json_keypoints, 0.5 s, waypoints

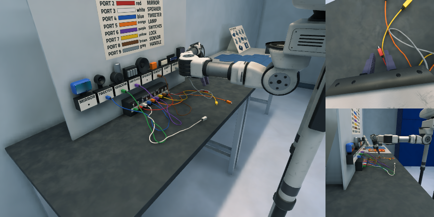R 668 -320 62, -38 2 -93, 6 100 -1, 27. Base. Camera 159 731 497, 57 -68 -47, -78 -62 -4
{"arm": {"points": [713.6, -322.2, 173.0, 666.6, -343.3, 62.1, 669.6, -296.6, 61.9]}, "base": [0.0, 0.0, 0.000]}

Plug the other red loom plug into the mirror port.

{"arm": {"points": [714.2, -317.5, 132.0, 669.7, -342.9, 21.0, 668.1, -296.1, 20.8]}}
